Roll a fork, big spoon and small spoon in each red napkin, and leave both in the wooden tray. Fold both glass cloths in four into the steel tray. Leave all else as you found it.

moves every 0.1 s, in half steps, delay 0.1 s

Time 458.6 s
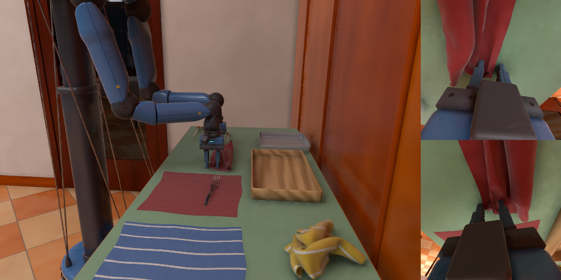C516 R502611539500600500599500487034e427542515 L507611595500600500401500513031e430544614

hold
hold
R498502499500500500483 L500502500500500500485
hold
hold
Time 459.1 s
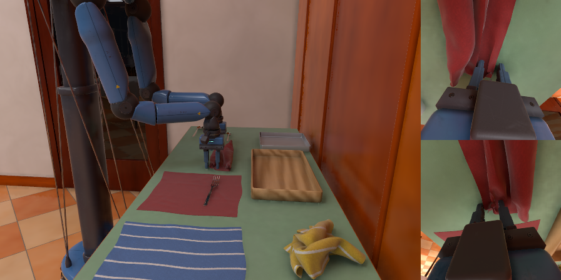C516 R502611539501600500599499487033e426542515 L507611595500600500401501513030e430544614

R500502500
L498502499499500502497
L498502499499500502492
R498502499499500502492 L497502501500500500493
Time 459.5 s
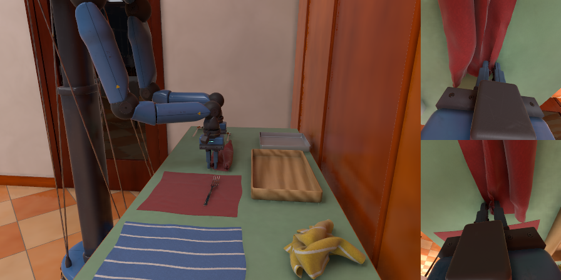C516 R502611539501600500599499487017e426542515 L507611595500600500401500513008e430544614

R500502500499500502491
hold
R497502501500500500495
hold
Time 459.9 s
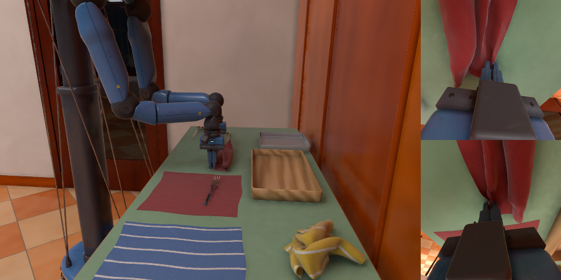C516 R502611539500600500599500487003e427542515 L507611595501600500401501513006e429544614

hold
hold
hold
hold
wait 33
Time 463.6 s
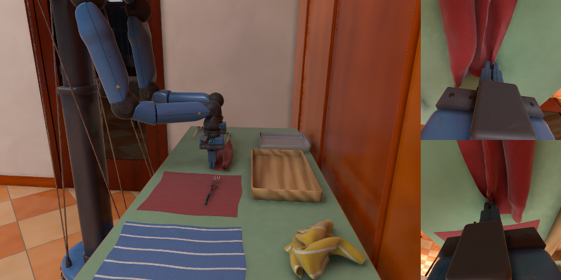C516 R502611539501600500599499487003e427542515 L507611595501600500401501513006e429544614

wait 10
R500494500501500503500 L500494500501500503500
R503486499501500504500 L503486499501500504500
R507478498500500506500 L507478498500500506500
R509474499502500507500 L511474500502500507495
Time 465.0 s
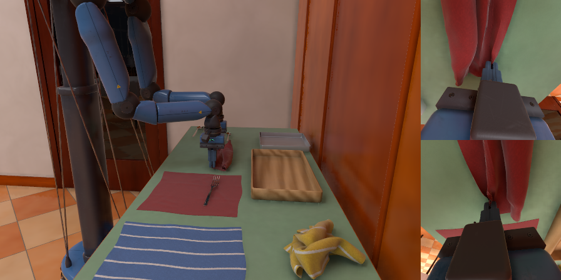C516 R502609539498600500599502487003e427542515 L507609595498600500401498513003e430544614

R511474500502500507500 L511474500502500507500
R511476500500500506500 L511476500502500507500
R513480498501500509500 L513478498501500509500
R518482498500500511500 L518482498500500511500
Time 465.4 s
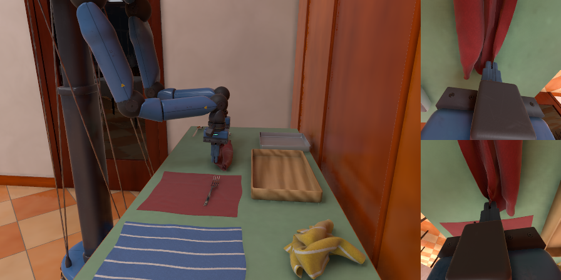C516 R505604539493600501599507487003e432541516 L510604595493600501401493513002e435544613

R522484497502500511500 L523484495502500511500
R525486496502500513500 L527484497502500513500
R525490496502500513500 L527488497502500513500
R527492497502500511500 L527492497502500513500
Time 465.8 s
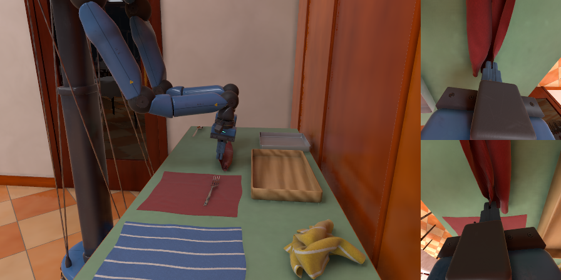C516 R511601538482598503598518487003e444537518 L516600594482598502402482513002e448541610

R525498496502500513500 L527496497502500513500
R524502498500500513500 L527502497502500511500
R525506496500500513500 L524506498502500511500
R525510496502500513500 L527508497502500513500
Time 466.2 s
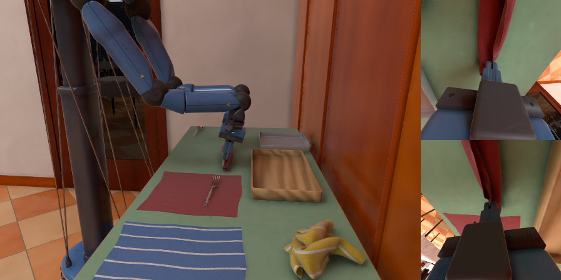C516 R516601538474596503596526487003e452532519 L521600593474596504404474513002e457538608

R524512498502500511500 L527510497502500513500
R522510497503500510500 L522508497500500511500
R520508498501500509500 L518506498501500509500
R513506498500500506500 L513504498
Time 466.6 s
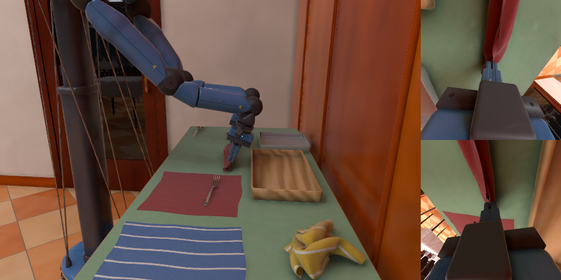C516 R521604537465594505593535488003e466523520 L526602593465593504407464512002e469531606

L507502498499500502500
hold
hold
hold
